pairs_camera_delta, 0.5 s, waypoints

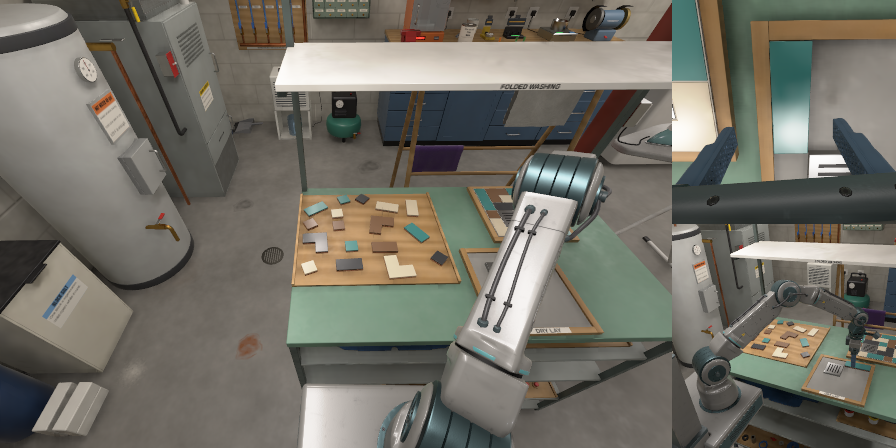R 564 67 855, 0 69 72, 10 72 -69, 88. Base. Camera 717, 0 -69 -72

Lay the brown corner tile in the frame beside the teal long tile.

position x=-177 y=-52 z=+31 rotation rx=+0.2 ry=-21.7 rz=-22.6 | base forward=+0 left=+0 turn_left=+0.0
